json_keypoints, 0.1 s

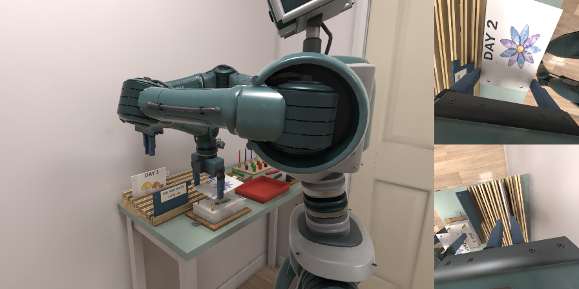R 556 -182 214, 5 -4 -100, 90 -44 6, 17. L 320 -140 110, 3 -12 -99, -87 48 -8, 104. Base. Camera 62 627 452, 27 -93 -23, -96 -28 -1
{"right": {"points": [550.3, -177.7, 333.8, 539.3, -174.3, 213.0, 572.5, -190.4, 215.1]}, "left": {"points": [316.0, -126.5, 229.2, 265.3, -110.7, 105.0, 373.9, -170.3, 115.3]}, "base": [0.0, 0.0, 0.000]}

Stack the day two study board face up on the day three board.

{"right": {"points": [550.3, -178.4, 331.9, 539.3, -174.8, 211.1, 572.5, -190.9, 213.2]}, "left": {"points": [316.4, -126.1, 227.4, 269.6, -112.6, 103.4, 370.6, -167.9, 113.1]}, "base": [-0.2, 0.1, 0.000]}
